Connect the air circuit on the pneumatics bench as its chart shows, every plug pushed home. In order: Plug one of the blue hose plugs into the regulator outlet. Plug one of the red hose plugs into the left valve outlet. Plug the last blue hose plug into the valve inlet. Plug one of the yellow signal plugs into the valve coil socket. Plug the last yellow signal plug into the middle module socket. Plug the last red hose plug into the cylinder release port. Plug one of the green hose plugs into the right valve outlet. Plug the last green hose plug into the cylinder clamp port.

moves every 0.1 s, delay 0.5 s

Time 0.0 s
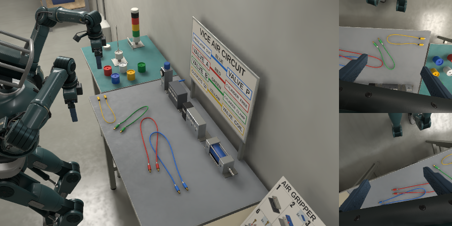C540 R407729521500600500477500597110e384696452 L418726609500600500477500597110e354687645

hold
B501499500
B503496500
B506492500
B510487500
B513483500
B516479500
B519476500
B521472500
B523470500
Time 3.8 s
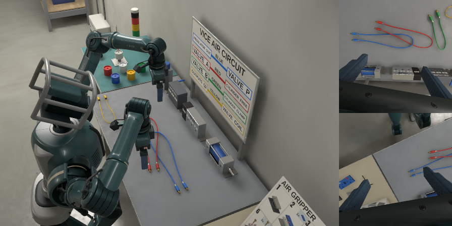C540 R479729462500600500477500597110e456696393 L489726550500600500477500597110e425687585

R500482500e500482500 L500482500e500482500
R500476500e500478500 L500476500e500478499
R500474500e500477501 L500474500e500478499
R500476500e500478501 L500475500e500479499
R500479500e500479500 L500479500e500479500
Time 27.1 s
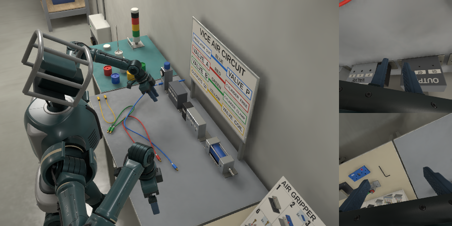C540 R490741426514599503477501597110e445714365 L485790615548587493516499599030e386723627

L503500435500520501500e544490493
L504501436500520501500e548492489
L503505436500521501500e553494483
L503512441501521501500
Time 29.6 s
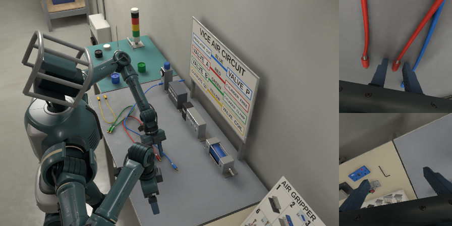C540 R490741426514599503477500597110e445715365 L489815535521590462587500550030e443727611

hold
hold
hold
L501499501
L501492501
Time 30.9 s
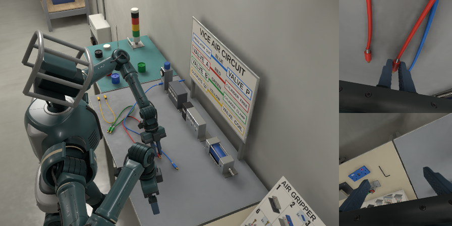C540 R490741426514599503477500597110e445715365 L489808535522590462587500550014e441724612

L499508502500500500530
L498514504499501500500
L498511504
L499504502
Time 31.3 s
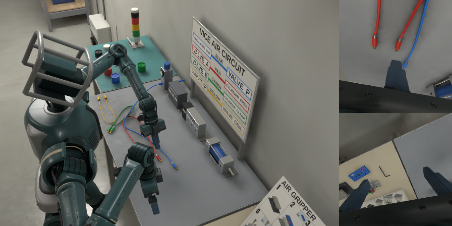C540 R490741426514599503477500597110e445715365 L489797535522590462587500550000e439718613

hold
L500500500
hold
hold
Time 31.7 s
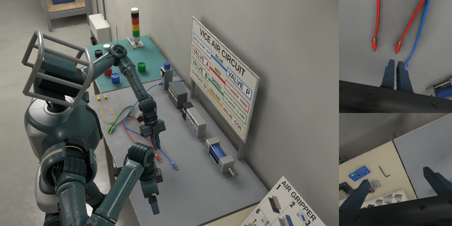C540 R490741426514599503477500597110e445715365 L488800536521590461587500549011e439720614

L502511498501500499500
L504522496
L503527496
L502524497
L501519499
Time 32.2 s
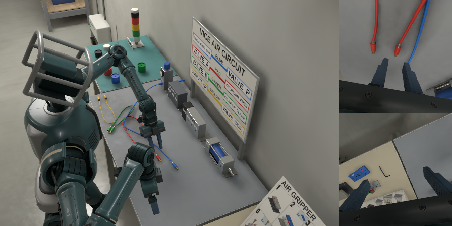C540 R490741426514599503477500597110e445715365 L488801536521590461587501549030e439720614

L500513500
L500507500501499500500
hold
L500501500500500500500
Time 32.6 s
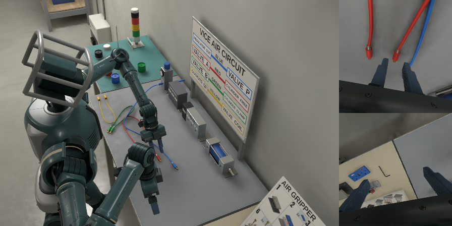C540 R490741426514599503477500597110e445715365 L489809535522590462587500549030e441724612

L500501500500500500470
L500501500500500500500
hold
hold
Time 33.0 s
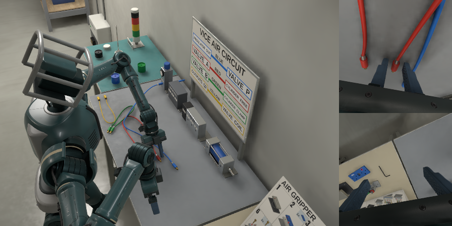C540 R490741426514599503477501597110e445715365 L489815535522590462587499549030e443728611

hold
L501501500
L501500500e501496500
L501492500
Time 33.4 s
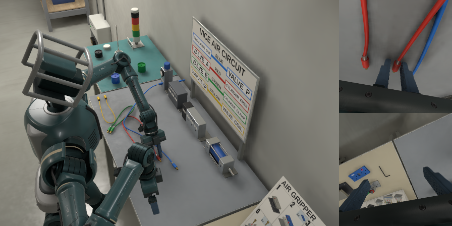C540 R490741426514599503477500597110e445715365 L489815534522590462587500549016e443728611

L501483499
L500473499
L499468500
L499469500
L499474499
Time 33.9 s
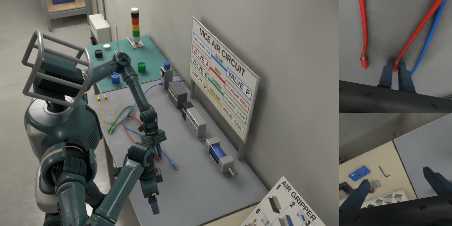C540 R490741426514599503477500597110e445715365 L489815535522590462587500549013e443727610

L500485500e497490502
L500495500e499494501
hold
hold
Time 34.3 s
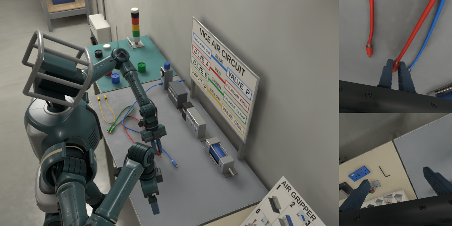C540 R490741426514599503477500597110e445715365 L489805535522590463587499550013e441722612

hold
hold
L505490507500492500500
L509479516500483500500
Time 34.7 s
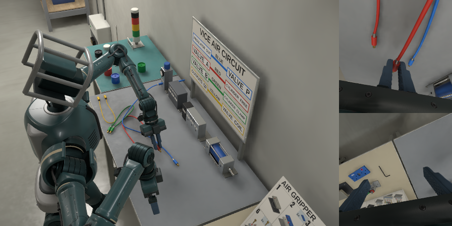C540 R490741426514599503477500597110e445715365 L489797534522590462587499549013e440718613

L512472523499477500500
L514470527499473500500
L517472530500469500500
L518476532500467500500e489489505
L518484534500467500500e493490502
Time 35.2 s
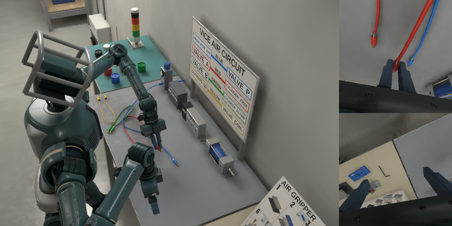C540 R490741426514599503477500597110e445715365 L490796536524590463585499553013e439717613

L519492537500467499500e496495501
L520504539500467499500e501502500
L520515540499467499500e506508498
L520525540500469499500e510511496
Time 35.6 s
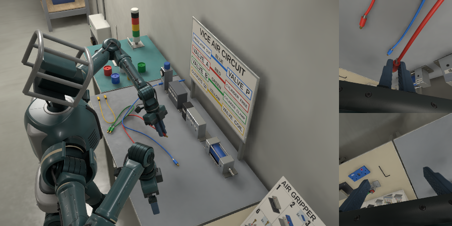C540 R490741426514599503477500597110e445715365 L496784547537590475558500582013e432713617

L521529539500472499500e513513494
L519529534500478500500
L516527528500484500500
L512523521500489500500
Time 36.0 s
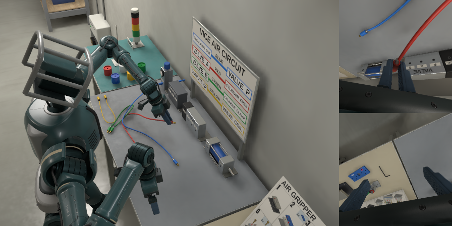C540 R490741426514599503477500597110e445715365 L504780563545589495512500599013e430711618

L509517514500493500500
L505509508
hold
L500500500
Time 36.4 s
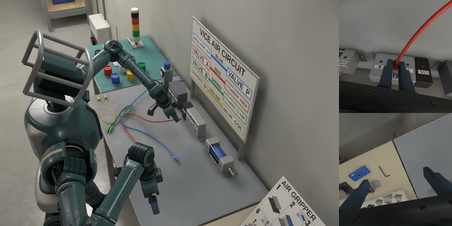C540 R490741426514599503477501597110e445715365 L513792579544589513471500596013e435716616

hold
hold
hold
hold
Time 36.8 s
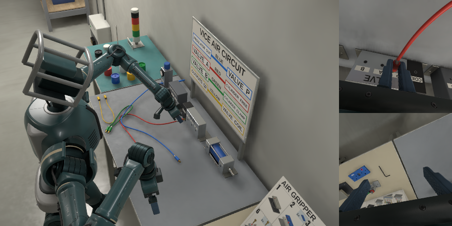C540 R490741426514599503477501597110e445715365 L517799586542589519460500592013e437720615

L504506495
L508511490500500499500
L511513488
L511512488
L511508493
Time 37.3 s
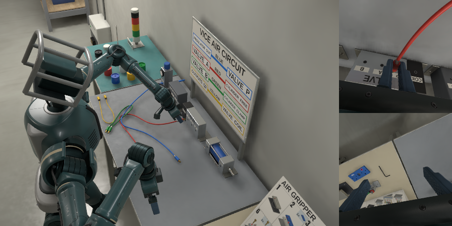C540 R490741426514599503477500597110e445715365 L517799586542589518460500592013e437720615

L510505498500499500500e510502492
L507502500e506498495
hold
hold
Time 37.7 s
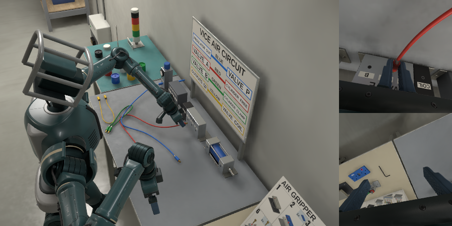C540 R490741426514599503477500597110e445715365 L520804582543588519460500592013e441722612

hold
hold
hold
hold
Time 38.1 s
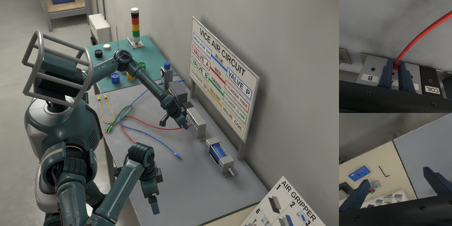C540 R490741426514599503477500597110e445715365 L524806581543588519460500591013e445724609

hold
L502500501
L504499502
L505499502
L505500502
L505500502
L507500503
L511500505
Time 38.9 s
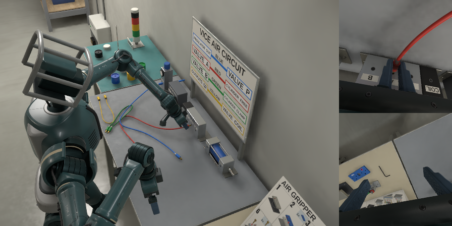C540 R490741426514599503477500597110e445715365 L524806581543588519460500591013e446723609

L514500506501501499500
L515500506
L517500507
L515500506
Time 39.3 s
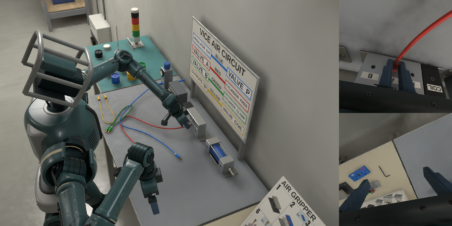C540 R490741426514599503477500597110e445715365 L526806582542589519460500591013e446724608

L513499506
L510499504
L506499503
L503499501
